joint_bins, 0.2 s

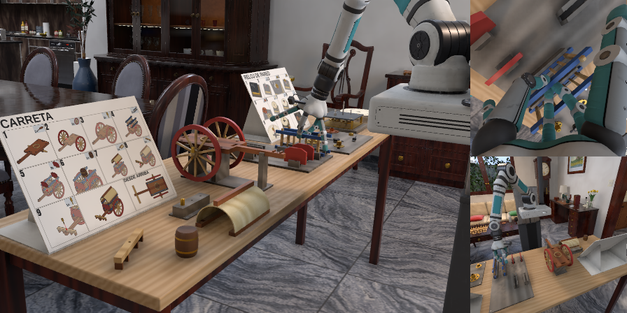R joints 42 44 107 48 19 4, 522 -340 889, 36 -1 -93, -3 -100 0, 6, tips 0 -10 146, 109 -35 133, 6 10 146, -6 10 146, -110 -36 131. Torso joints 764. Base. Camera -82 1272 1276, 46 -85 -27, -88 -48 3

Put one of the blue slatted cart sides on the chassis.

128 120 131 116 132 141 7 128 129 127 125 129 130 127 127 127 129 127 127 131 129 130 128 128 128 128
